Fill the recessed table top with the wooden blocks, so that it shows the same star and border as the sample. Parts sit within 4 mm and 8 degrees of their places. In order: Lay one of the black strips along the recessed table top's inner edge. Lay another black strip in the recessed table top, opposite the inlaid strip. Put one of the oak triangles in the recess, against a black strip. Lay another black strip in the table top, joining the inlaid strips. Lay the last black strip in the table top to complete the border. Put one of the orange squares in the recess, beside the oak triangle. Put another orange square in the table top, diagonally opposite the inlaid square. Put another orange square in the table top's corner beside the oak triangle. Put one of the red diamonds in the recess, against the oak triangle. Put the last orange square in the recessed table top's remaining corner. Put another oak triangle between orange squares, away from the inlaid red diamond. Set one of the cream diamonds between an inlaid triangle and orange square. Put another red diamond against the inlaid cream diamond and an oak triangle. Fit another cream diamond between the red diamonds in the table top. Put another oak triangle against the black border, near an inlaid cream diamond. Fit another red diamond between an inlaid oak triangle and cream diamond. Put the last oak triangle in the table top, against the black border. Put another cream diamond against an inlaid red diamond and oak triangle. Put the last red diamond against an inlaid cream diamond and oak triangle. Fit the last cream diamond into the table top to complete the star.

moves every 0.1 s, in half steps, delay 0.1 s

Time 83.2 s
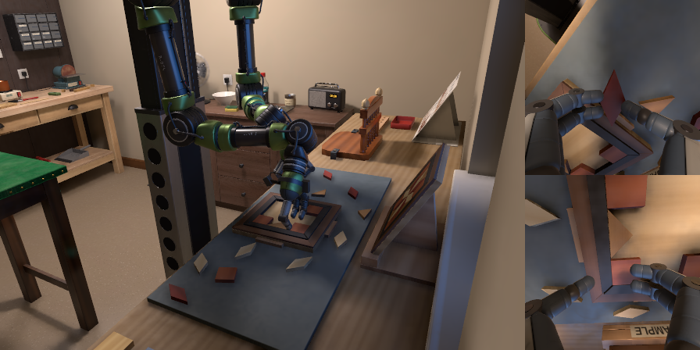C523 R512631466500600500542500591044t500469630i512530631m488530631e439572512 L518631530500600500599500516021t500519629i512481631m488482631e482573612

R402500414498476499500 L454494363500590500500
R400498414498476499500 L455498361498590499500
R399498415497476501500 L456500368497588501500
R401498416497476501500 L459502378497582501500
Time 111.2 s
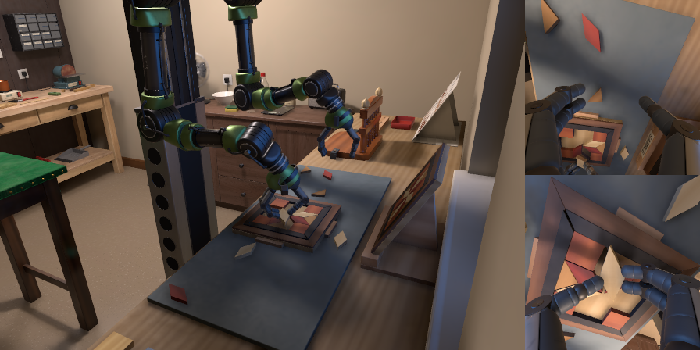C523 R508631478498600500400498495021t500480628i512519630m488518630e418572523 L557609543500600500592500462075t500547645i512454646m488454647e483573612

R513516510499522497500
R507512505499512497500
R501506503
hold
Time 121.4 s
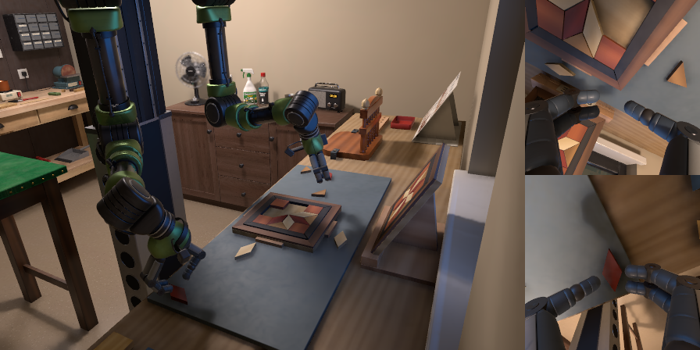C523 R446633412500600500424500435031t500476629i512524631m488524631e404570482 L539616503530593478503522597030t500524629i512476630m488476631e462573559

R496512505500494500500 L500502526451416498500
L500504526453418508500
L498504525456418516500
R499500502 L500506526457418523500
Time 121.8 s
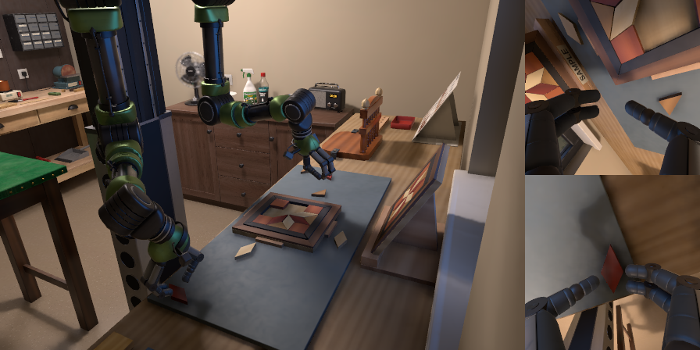C523 R446636414500600500427500431032t500475629i512524631m488524631e404570482 L540616507544585471465546582031t500524630i512477631m488476631e456572564

L501508524458420526500
L501510524460420526500
L501512524463420530500
L501516524466420533500
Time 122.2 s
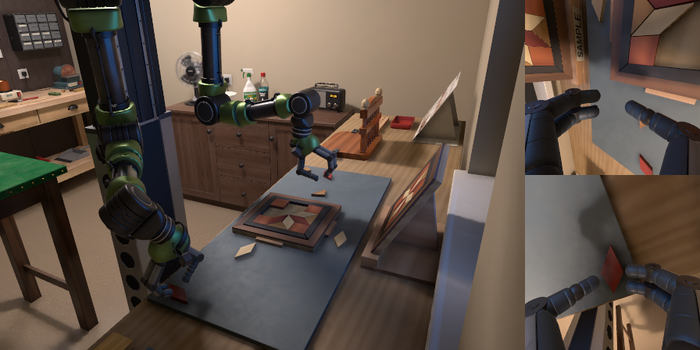C523 R446636414500600500427500431032t500475629i512524631m488524631e404570482 L540617511547584472425554537031t500525630i512477631m488476631e454572563

L501518524470418535500
L501520522475416539500
L503520523479414543500
L503520523488414549500
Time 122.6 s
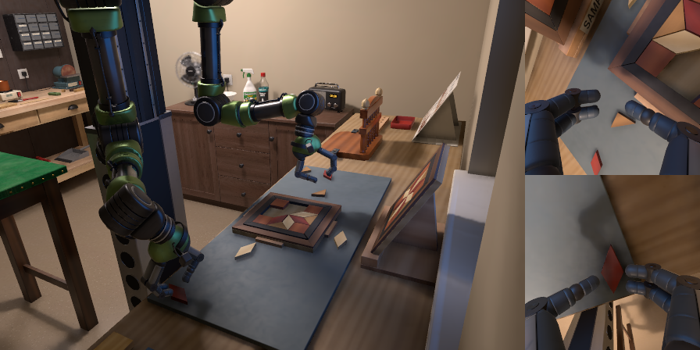C523 R446636414500600500427500431032t500475629i512524631m488524631e404570482 L540620514543587477410543494031t500525630i512477631m488476631e454572562

L506520522492412553500
L504520521499410554500
L506518522500408550500
L503516523503408543500
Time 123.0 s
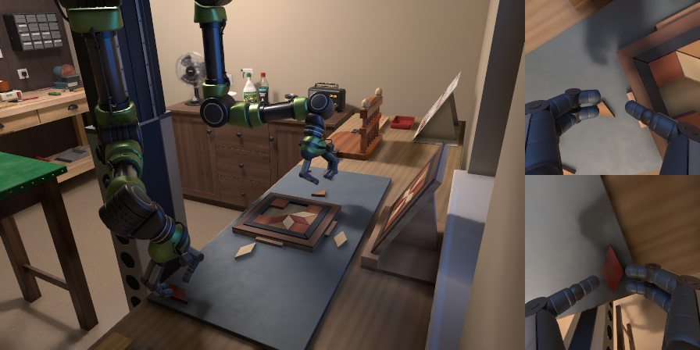C523 R446636414500600500427500431032t500475629i512524631m488524631e404570482 L541624518526596488417516446031t500525630i512477631m488476631e460573559

L501512524503406534500
L499510523503406523500
L499510523502406516500
L499512523501406509500
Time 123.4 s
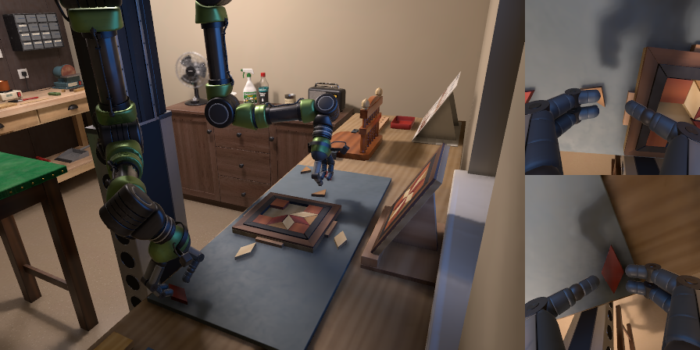C523 R446636414500600500427500431032t500475629i512524631m488524631e404570482 L541627522505600498455501411031t500525630i512477631m488476631e462573558

L501512524500406504500
L499512522499410502500
L499516522500416500500
L498522519501430498500
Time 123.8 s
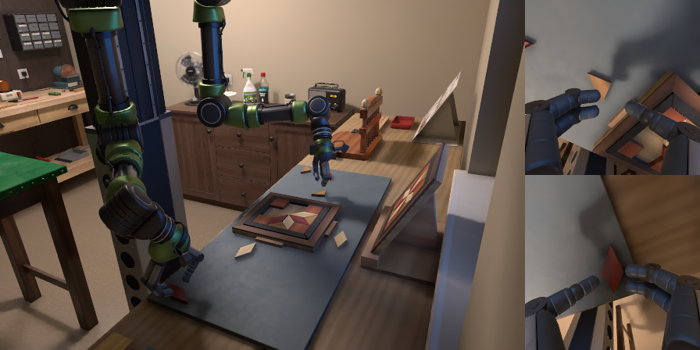C523 R446636414500600500427500431032t500475629i512524631m488524631e404570482 L541629526500600500507500400031t500525630i512477631m488476631e455572559

L500530515501444498500
L498530510501462498500
L498528506501474498500
L498518504
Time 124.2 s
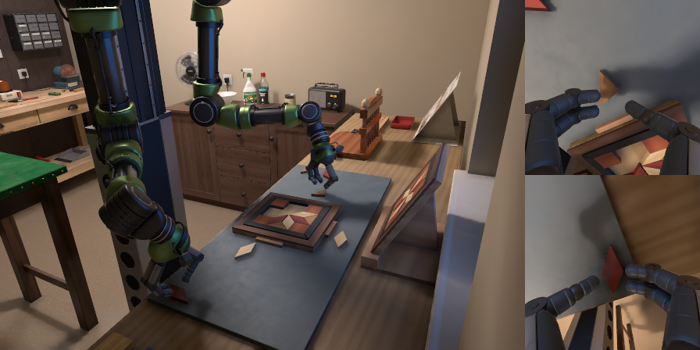C523 R446636414500600500427500431032t500475629i512524631m488524631e404570482 L542633529500600500545500411031t500525630i512477631m488476631e449572560

L499510502
L499504502500498500500
hold
hold
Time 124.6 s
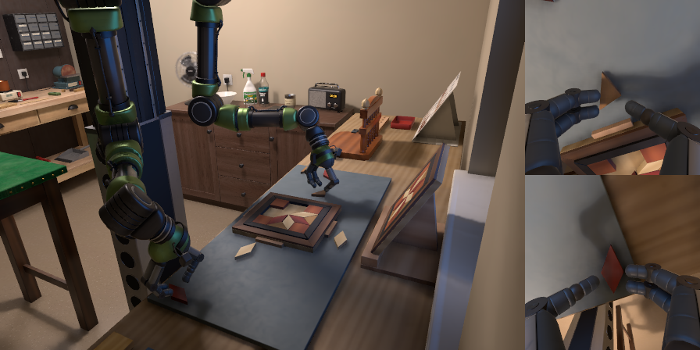C523 R446636414500600500427500431032t500475629i512524631m488524631e404570482 L542636529500600500553500415031t500525630i512477631m488476631e448571561

hold
L498500504
L498502506499502497500
L499506508
L499510508500504500500
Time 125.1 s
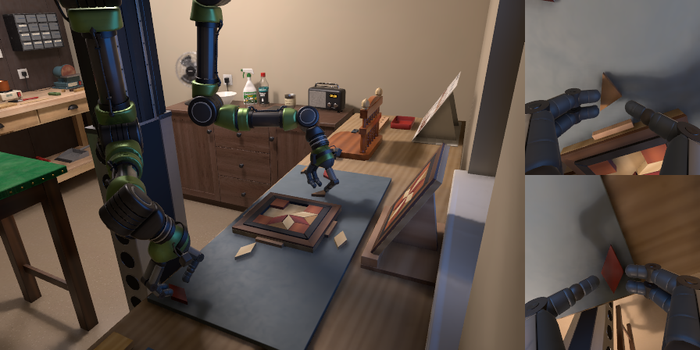C523 R446636414500600500427500431032t500475629i512524631m488524631e404570482 L542636530500600500553500415031t500525630i512477631m488476631e448571561

L499516506
L498520504500502500500
L499520502
L497516501
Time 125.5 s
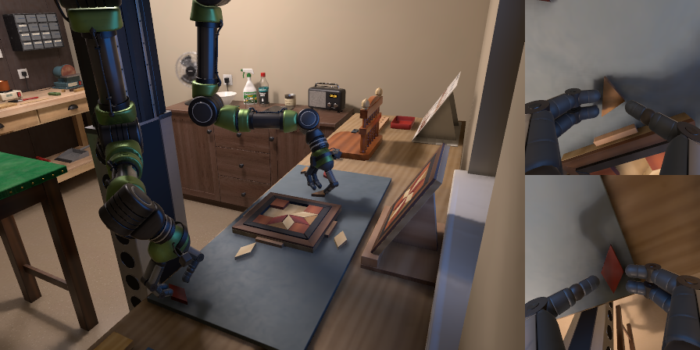C523 R446636414500600500427500431032t500475629i512524631m488524631e404570482 L542639531500600500551500414031t500525630i512477631m488476631e448571560

L497510501
L500506500t500496500i500504500m500504500
Lt500495500i500505500m500505500
Lt500497500i500505500m500505500
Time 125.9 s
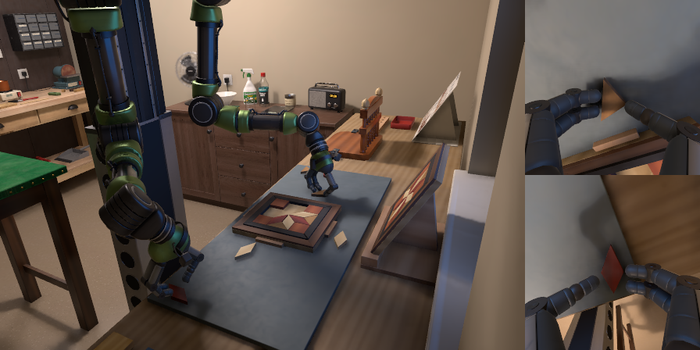C523 R446636414500600500427500431032t500475629i512524631m488524631e404570482 L542641531500600500551500414028t500523630i512478631m488478631e448571560

L497500501t500501500i500501500m500505500
Lt500498499i500502499m500502499
Lt500495497i500503498
hold
Lm500502499
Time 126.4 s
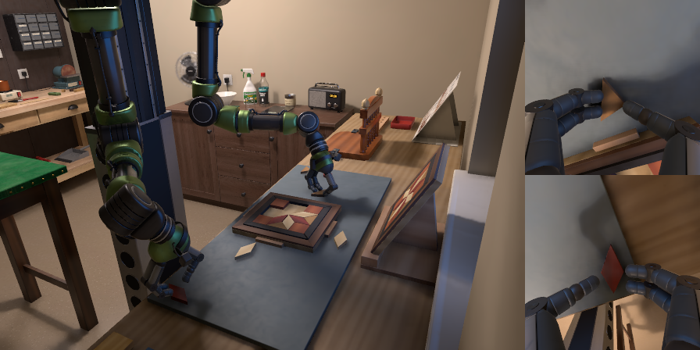C523 R446636414500600500427500431032t500475629i512524631m488524631e404570482 L542641531501600500551500414023t500521629i512481630m488480631e448571560

L499498502t500497500
L499496502i500503499
L499494502t500497500m500503499
L497482501t500496499i500504499
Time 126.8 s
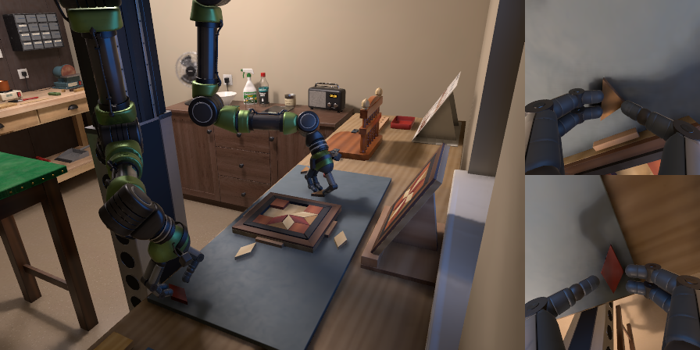C523 R446636414500600500427500431032t500475629i512524631m488524631e404570482 L542641531500600500551500414021t500519629i512481630m488481630e448571560

L496470498500502500500t500495497m500504498
L492454492500510500500t500494497i500505498
L482446481500520500500m500505498
L466448462500542500500
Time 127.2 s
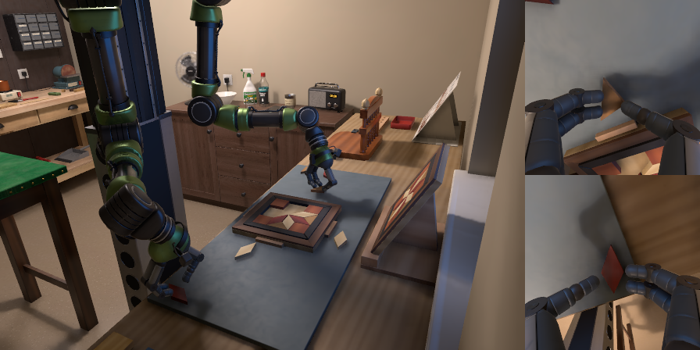C523 R446636414500600500427500431032t500475629i512524631m488524631e404570482 L541636530501600500549500413021t500519629i512481631m488481630e448571560

L451460442500564500500
L439478428500582500500
L432490421500590500500
L432498421499590502500
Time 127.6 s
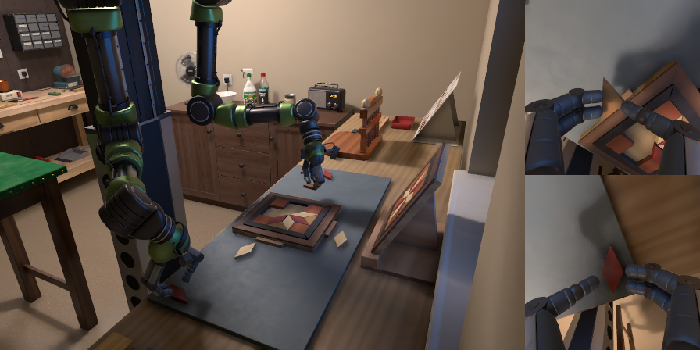C523 R446636414500600500427500431032t500475629i512524631m488524631e404570482 L534630522501600500521500402021t500519629i512481631m488481630e447571562

L435502424499586502500
L445510435499572502500
L457516449499558502500
L469520465499540502500
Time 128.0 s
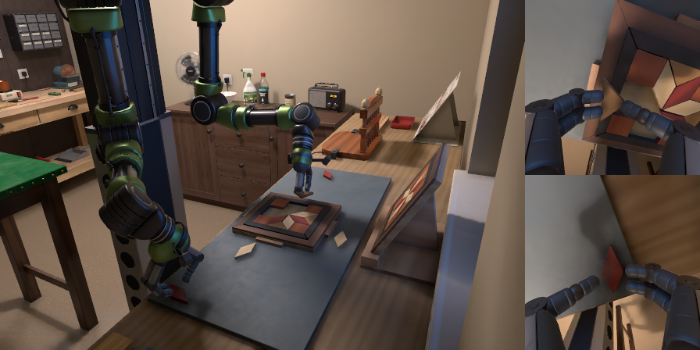C523 R446636414500600500427500431032t500475629i512524631m488524631e404570482 L523630509501600501468501405021t500519629i512481631m488481630e451572564

L480518476497526501500
L488514486497514501500
hold
L496504498500504500500
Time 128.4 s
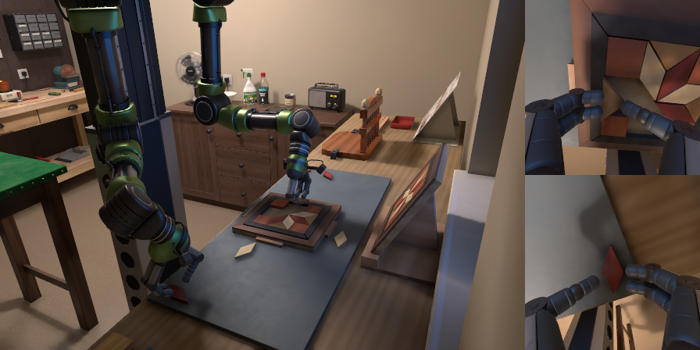C523 R446636414500600500427500431032t500475629i512524631m488524631e404570482 L520633505501600500454500411021t500519629i512481631m488481630e453572564

hold
Lt500493496i500505498m500504499
hold
hold
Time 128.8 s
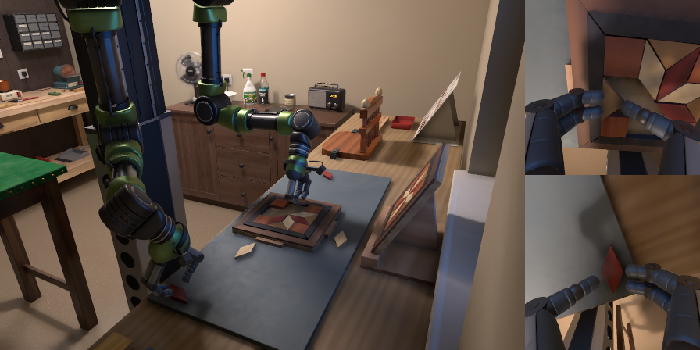C523 R446636414500600500427500431032t500475629i512524631m488524631e404570482 L520634505501600500453500412021t500519629i512481631m488481631e453572564

R497500501500502500500 L497500501
R497502503500504500500 L496500500499498502500
R496506505500506500500
R496510505500506500500 L497502501
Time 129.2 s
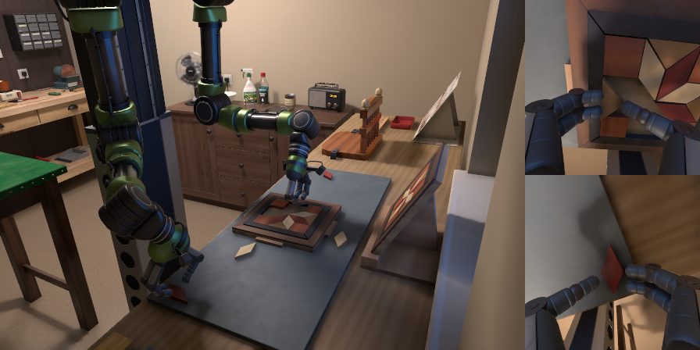C523 R445637414500600500426500432032t500475629i512524631m488524631e404570482 L519634504500600500454500411021t500519628i512481631m488480631e453572564

R496514505 L497506501
R497518501 L499510502
R499518502 L499512502
R500516500 L501510503
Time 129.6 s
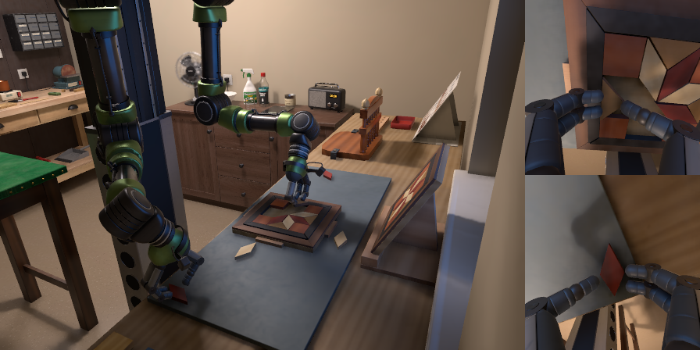C523 R445639414500600500425500434032t500475629i512524631m488524631e404569483 L519635505500600500454500411021t500519628i512481631m488480631e453572564

L501508503
R498506499t500504500i500495500m500496500 Lt500495498i500504499m500504499
Rt500505500m500495500 L499502502t500498499i500501499m500501499
Rt500505500i500495500m500495500 Lt500501500i500499500m500499500
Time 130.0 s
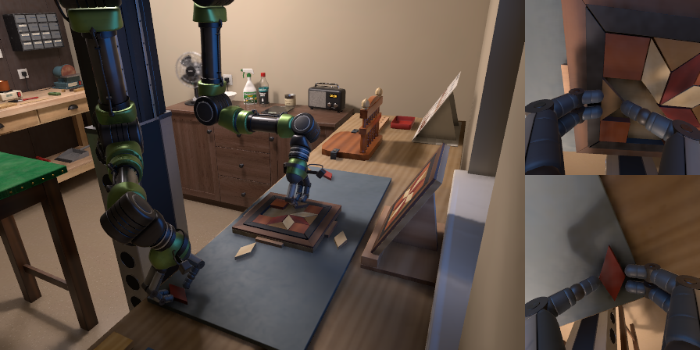C523 R445641414500600500425500434031t500476629i512524631m488523631e404570483 L519636505500600500454500411021t500519628i512481631m488480631e454572563

R499500502t500505500i500495500m500495500 Lt500502500i500498500m500497500
Rt500499500i500499500m500498500 Lt500503500i500497500
Rt500502499i500497499m500498499
Rt500505497i500496497m500496497
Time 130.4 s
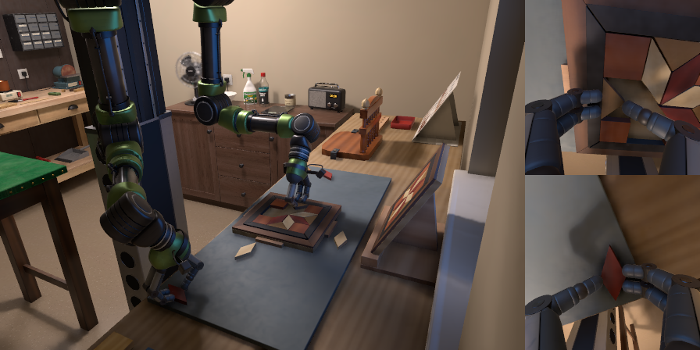C523 R445641414500600500425500434024t500479630i512520632m488520631e404570482 L519637505500600500454500411025t500521629i512479631m488478631e454572563

Rt500507496i500495497m500495497
Rt500506497
Ri500495498
R499498502t500505498
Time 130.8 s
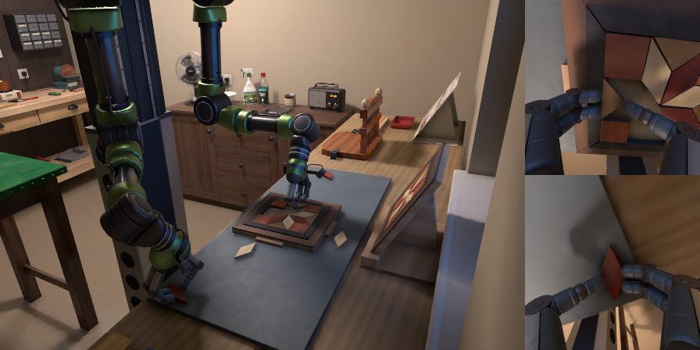C523 R445641414500600500425500434021t500481628i512520631m488519630e404570483 L519637505500600500454500411027t500522629i512478631m488478631e453572563

R499496502i500494498 L500496500
R499492502 L500492500
R498482499 L499482502
R499468502 L498472504t500501501
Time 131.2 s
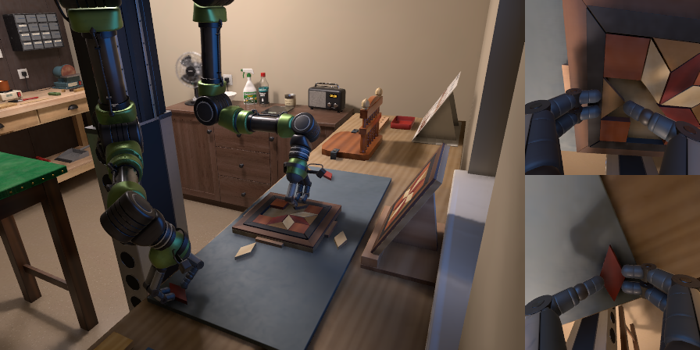C523 R445640415500600500425500434021t500481628i512520631m488519630e404570483 L520636505500600500454500411027t500522629i512478631m488478631e454572563

R509454510500496500500 L499470513500494500500
R521444527500488500500 L502474525500486500500t500502501i500499500m500499500
R545450552500472500500 L507486549500470500500
R566462579500458500500 L513492571500458500500t500502500
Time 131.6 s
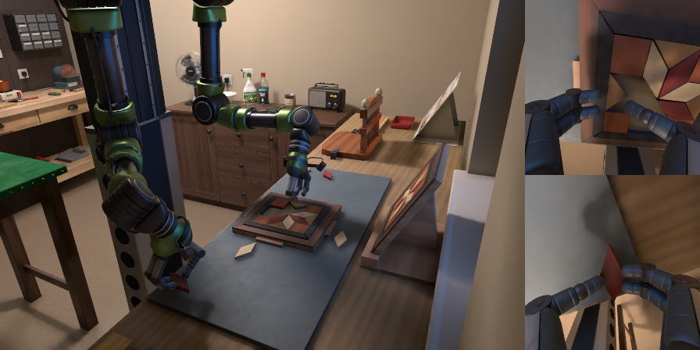C523 R447633417500600500428500431021t500481628i512520631m488519630e403569484 L520631507500600500458500409029t500523630i512477631m488477631e452572564

R586478598500448500500 L515498591500446500500
R595490608501442498500 L518498601501440498500
R601496615501440498500 L518500606501436498500
R603498616503440499500 L517500607503434499500
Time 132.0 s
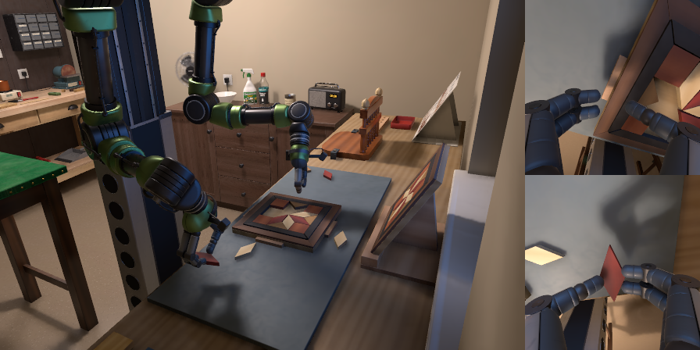C523 R460629430499600499447499415021t500481628i512520631m488518630e394569480 L523631520500600499483499401031t500525630i512477631m488477631e444570564

R603500616503438499500 L519500608503434499500
R603500616503438499500 L519500608502434501500
R604500619503438499500 L519500608500436500500
R604500619503438499500 L521500609501436498500
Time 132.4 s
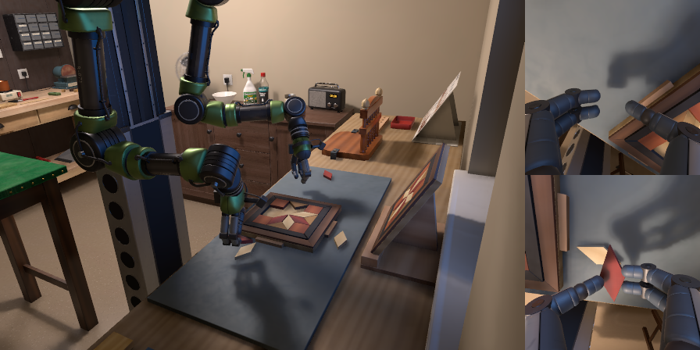C523 R479629451499600499484499401021t500481628i512520631m488518630e395571468 L526631540500600499525499403031t500525630i512477631m488477631e437569559

R604500619503438499500 L521500609503436499500
R604498619503438499500 L518500610503434499500
R604498619503438499500 L518500610502434501500
R604498617503440499500 L519502608502434501500
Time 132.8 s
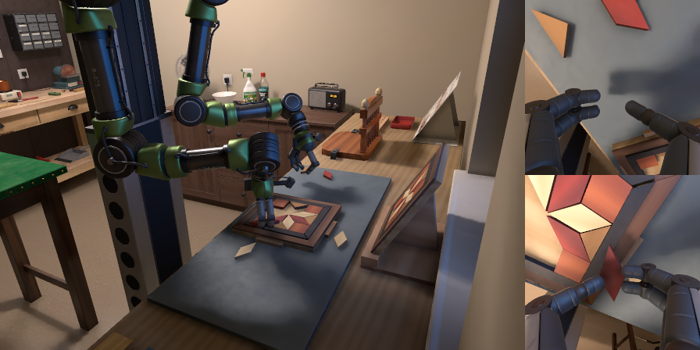C523 R496629471499600499520499402021t500481628i512520631m488518630e411573460 L530631558500600499559499419031t500525630i512477631m488477631e436568551

R600500612503442499500 L519502604502438501500
R592502605503446499500 L517504597503442499500
R578506588503454499500 L515512582503452499500
R560512569503462499500 L509520565503462499500
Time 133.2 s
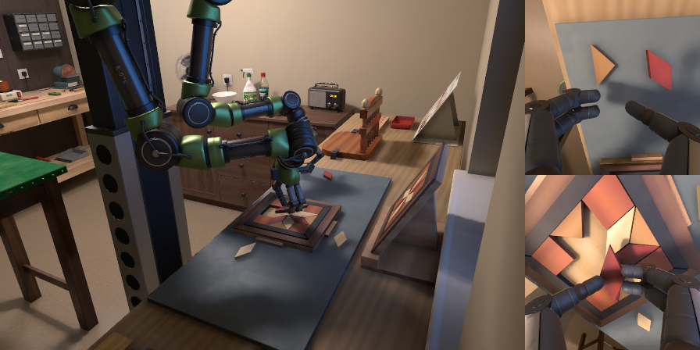C523 R513630489500600499550500414021t500481628i512520631m488518630e434570462 L533632574500600499583499445031t500525630i512477631m488477631e440569547

R540516548503474499500 L504522545502474501500
R524516530501484498500 L501520529502482501500
R511512516501492498500 L500516515
R504506506 L499510506
